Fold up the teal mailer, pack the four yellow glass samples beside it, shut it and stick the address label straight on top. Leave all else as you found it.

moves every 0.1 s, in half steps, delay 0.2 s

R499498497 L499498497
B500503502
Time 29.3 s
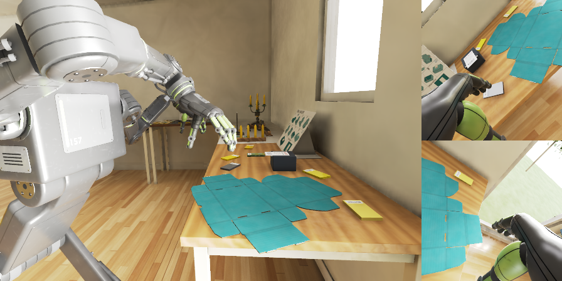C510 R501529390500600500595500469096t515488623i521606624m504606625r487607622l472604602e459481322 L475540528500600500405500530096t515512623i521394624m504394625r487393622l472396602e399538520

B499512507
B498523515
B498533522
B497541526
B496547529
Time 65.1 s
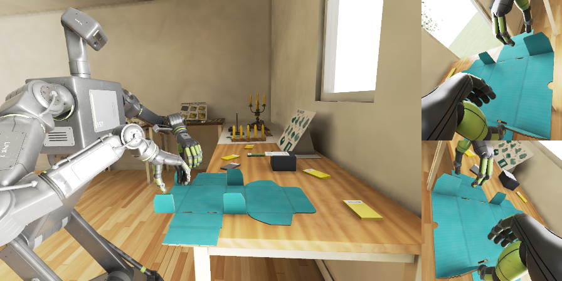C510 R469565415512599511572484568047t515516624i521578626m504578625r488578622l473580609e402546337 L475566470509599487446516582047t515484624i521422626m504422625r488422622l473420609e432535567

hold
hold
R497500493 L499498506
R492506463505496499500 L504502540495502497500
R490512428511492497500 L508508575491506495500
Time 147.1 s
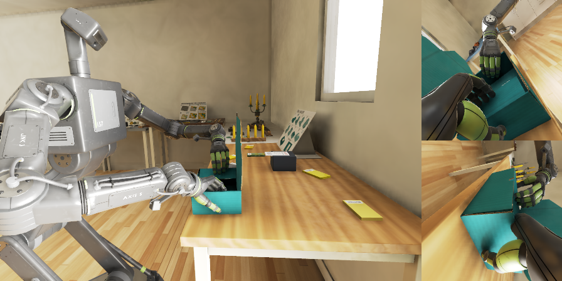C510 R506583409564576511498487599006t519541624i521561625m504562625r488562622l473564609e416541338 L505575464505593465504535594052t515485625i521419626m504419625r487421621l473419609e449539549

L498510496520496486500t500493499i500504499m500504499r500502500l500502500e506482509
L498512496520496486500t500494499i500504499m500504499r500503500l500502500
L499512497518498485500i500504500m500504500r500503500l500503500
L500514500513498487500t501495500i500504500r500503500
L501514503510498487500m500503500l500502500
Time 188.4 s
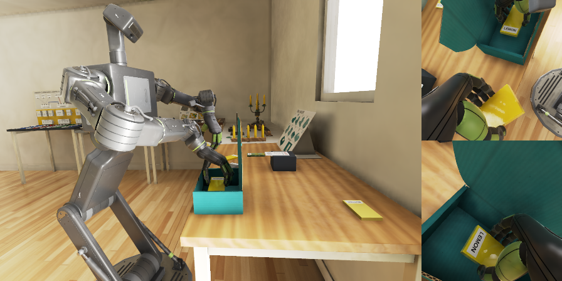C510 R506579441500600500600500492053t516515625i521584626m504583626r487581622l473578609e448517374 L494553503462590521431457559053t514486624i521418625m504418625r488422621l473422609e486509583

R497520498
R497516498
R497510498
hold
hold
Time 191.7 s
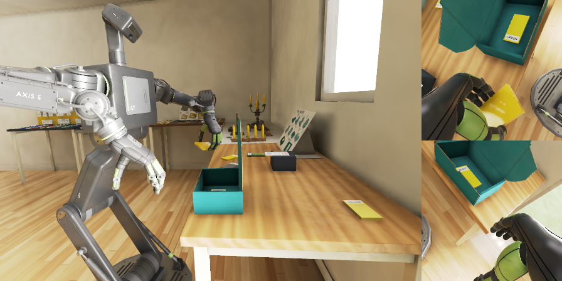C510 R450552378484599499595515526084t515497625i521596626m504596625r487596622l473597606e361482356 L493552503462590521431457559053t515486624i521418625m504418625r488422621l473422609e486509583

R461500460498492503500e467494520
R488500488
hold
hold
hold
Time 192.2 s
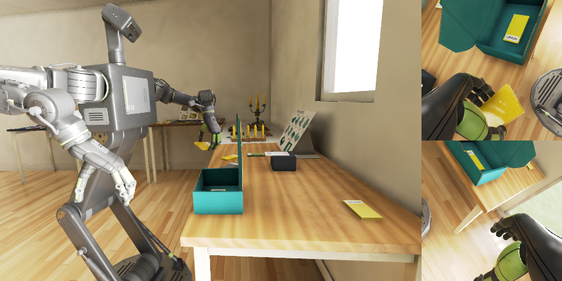C510 R439552366484599495594517530084t515497625i521596626m504596625r487596622l473597606e353480361 L493552503462590521431457559053t515486624i521418625m504418625r488422621l473422609e486509583

hold
R500498500
hold
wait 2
L507498462497490493500
L514496422492478486500
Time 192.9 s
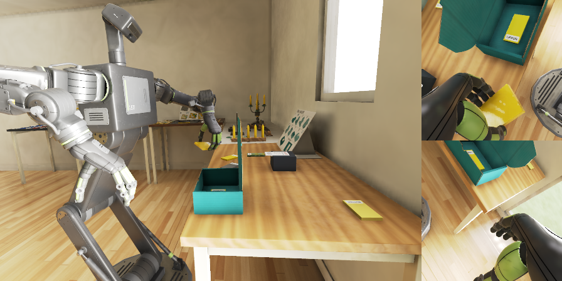C510 R439552366484599495594517530084t515497625i521596626m504596625r487596622l473597606e353480361 L493552503462590521431457559053t515486624i521418625m504418625r488422621l473422609e486509583

R498500499 L516496407491474483500
L516496407494474482500
L515498409495474481500
L515498409495474481500
L514498408495476481500e528516395
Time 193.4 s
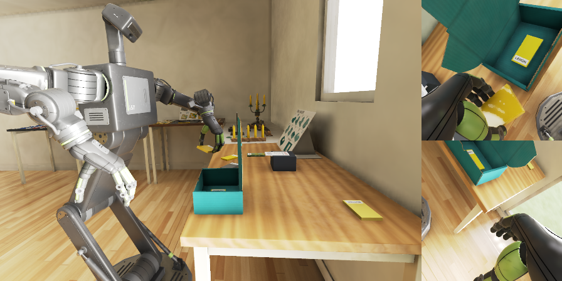C510 R439553366484599494594517530084t515497625i521596626m504596625r487596622l473597606e353480361 L498552481471595509416470545053t515486624i521418625m504418625r488422621l473422609e497518560

L513500412495476481500e520510397
L514508411495474481500e512512395
L513518412498474480500
L512528418498474480500
L509538426500476481500
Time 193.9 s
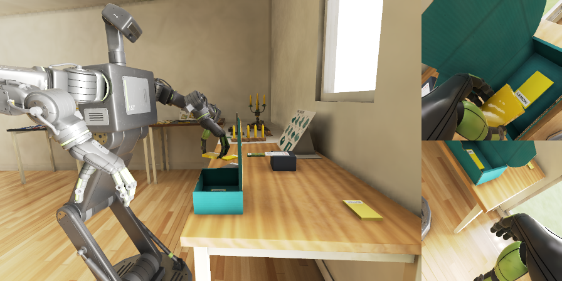C510 R439553366484598494594517530084t515497625i521596626m504596625r487596622l473597606e353481361 L502554455488599501404488523053t516486624i521418625m504418625r488422621l473422609e501522531

L507560446501484487500
L505578465500492493500e477526468
L502588485e477530491
L500588500e477532503
L499562506e485524505
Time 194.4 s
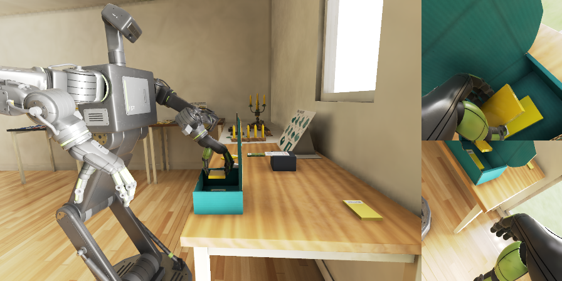C510 R439552366484599495594517530084t515497625i521596626m504596625r487596622l473597606e353480361 L505571438500600500400500508053t516486624i521418625m504418625r488422621l473422609e495528516

L500534504e492514502
L498522503e495508501
L498518503
L498514503
R501498503
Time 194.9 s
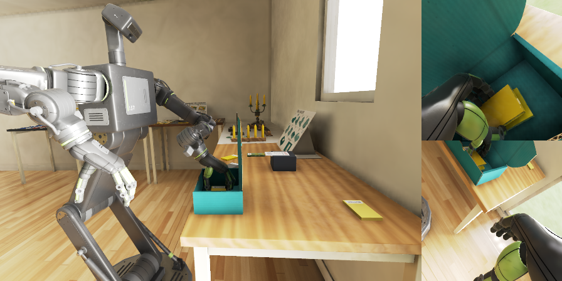C510 R439552366484599495594517530084t515497625i521596626m504596625r487596622l473597606e353480361 L505584438500600500400500508053t516486624i521418625m504418625r488422620l473422609e493532517

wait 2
Lt501487499i500507500m500504500
L499506506t500496500i500502500m500501500
L499504506t500501500i500499500m500499500r500499500l500499500
L500502504t500503500i500497500m500497500r500497500l500496500
L498500503t500505500i500495500m500495500r500494500l500495500
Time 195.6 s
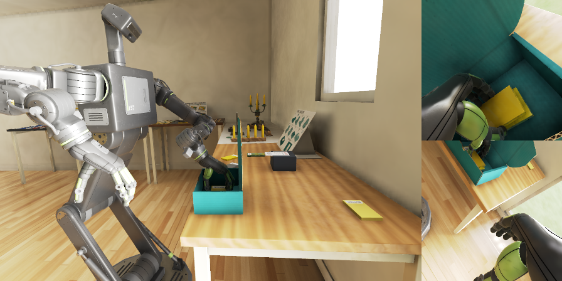C510 R439553366484599495594517530084t515497625i521596626m504596625r487596622l473597606e353480361 L505584438501600500400501508055t516488625i521418626m504418625r488423620l473422609e493532517

L498490503t500508500i500493500m500492501r500487501l500489499
L500450504t499506500i500496500m500496501r500489501
L498410508t499506500i500496500m500496500r500491501l500491499
L487396518t500508500i500493500m500494500r500492501l500492498e525462501
L476402532500502500500e527460509
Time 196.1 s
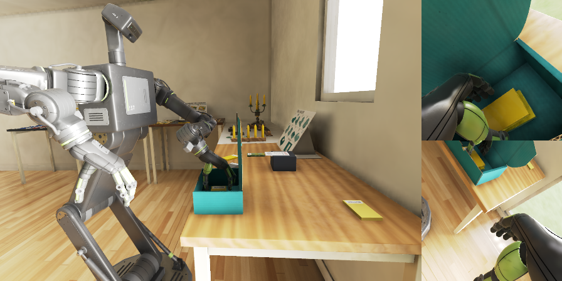C510 R439552366484599495594517530084t515497625i521596626m504596625r487596622l473597606e353480361 L505574439500600500400500508071t515496625i521411626m504410625r488409621l472409608e495529517

L460418551500508500500r500497500e533450527
L448436567500514500500t500501500m500498500e537436539
L441448579502516501500e537428543
L438460579503514502500e531428537
L449472565510508506500e521438515
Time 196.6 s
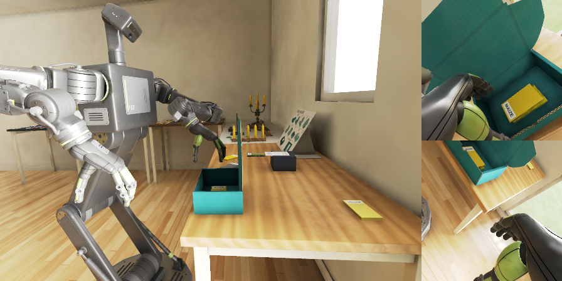C510 R439553366484599495594517530084t515497625i521596626m504596625r487596622l473597606e353480361 L494553453501600499401501517084t515503625i521404626m504404625r488404621l473405607e504514526

L462480547520502510500e514452492
L469482540522500511500e509458485
L471482536522500511500e511450486
L470482538525498513500e510442480
L469480540526498516500e506448483
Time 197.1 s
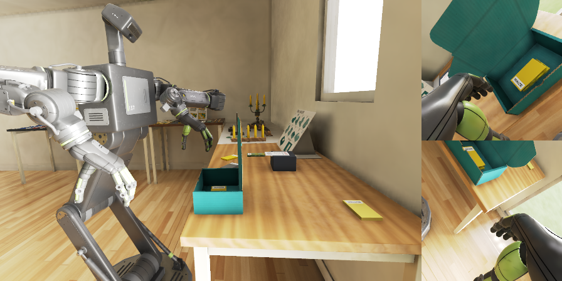C510 R439553366484599495594517530084t515497625i521596626m504596625r487596622l473597606e353480361 L483547467494599513402491520084t515503625i521404626m504404625r488404621l473405607e508500526

L469480540526498516500e504456486
L472482539524498514500e501458487
L478486540522500518500e502456501
L482488545522502522500e502458520
L484490549521502524500e501466529
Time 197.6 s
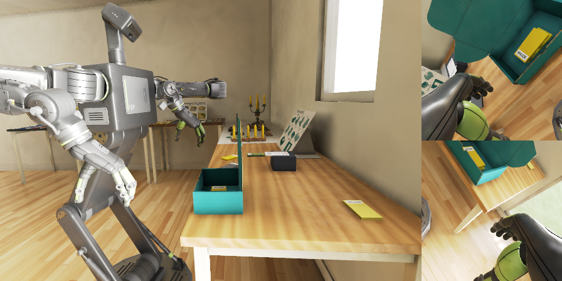C510 R439553366484599495594517530084t515497625i521596626m504596625r487596622l473597606e353480361 L475542478480591535405474514084t515503625i521404626m504404625r488404621l473405607e509487524

L487490548518504525500e502472536
L497496543504506524500e501498561
L508500537490508524500e495520586
L512506538486508524500e491528600
L513504536486508524500e483520595
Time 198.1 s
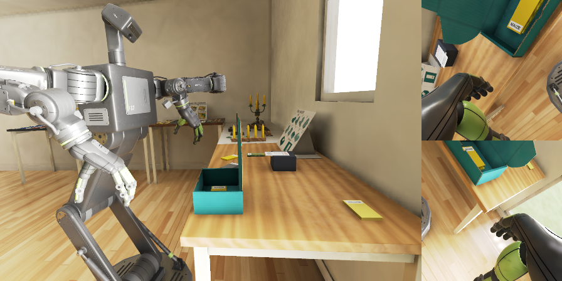C510 R439552366484599495594517530084t515497625i521596626m504596625r487596622l473597606e353480361 L473540490462582544414451516084t515503625i521404626m504404625r488404621l473405607e509484539

L514504534486510524500e476516593
L514504534483510525500
L514506534479510520500
L517506534470510515500
L519506535467510513500
